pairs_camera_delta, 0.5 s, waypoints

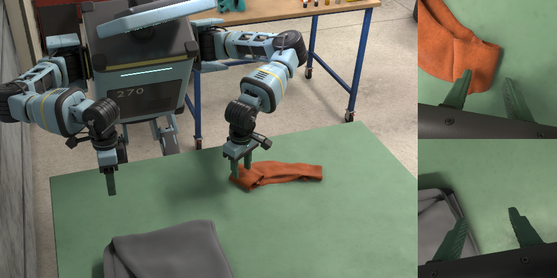R -262 119 1415, 2 86 51, -24 -49 84, 61. L 100 95 1625, 4 79 61, -70 46 -55, 45. Base. Camera 1091, 0 -81 -59

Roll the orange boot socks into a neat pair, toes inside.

R: position x=+0 y=+0 z=+0 | L: position x=+0 y=+25 z=+16 rotation rx=+0.6 ry=+0.3 rz=-0.4 | base forward=+0 left=+0 turn_left=+0.0
